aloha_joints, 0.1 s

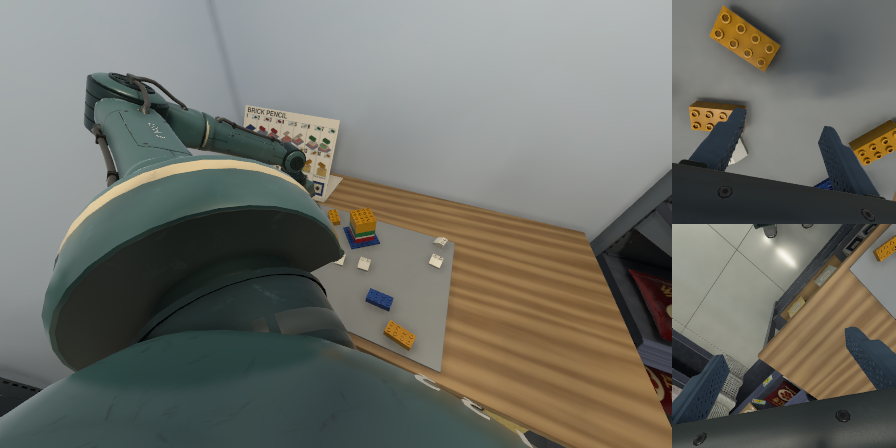R joints 112 35 -80 113 -63 103 -97, 346 -102 388, 0 0 -100, 0 100 0, 110. L joints 57 107 -90 101 94 -57 -76, 236 588 86, 0 1 -100, 93 36 0, 70. Torso joints 500. Base. Head 60 43. Camera 70 72 572, 36 63 -69, 87 -50 0
[1.000, 1.874, -1.574, 1.754, 1.638, -1.000, -1.334, 0.63, 1.961, 0.604, -1.389, 1.974, -1.105, 1.798, -1.687, 1.00, 0.500, 0.000, 0.000, 0.000, 1.050, 0.757]

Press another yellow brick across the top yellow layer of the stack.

[0.977, 1.938, -1.673, 1.722, 1.691, -0.895, -1.680, 0.63, 1.961, 0.603, -1.390, 1.974, -1.106, 1.798, -1.687, 1.00, 0.500, 0.000, 0.000, 0.000, 1.048, 0.757]
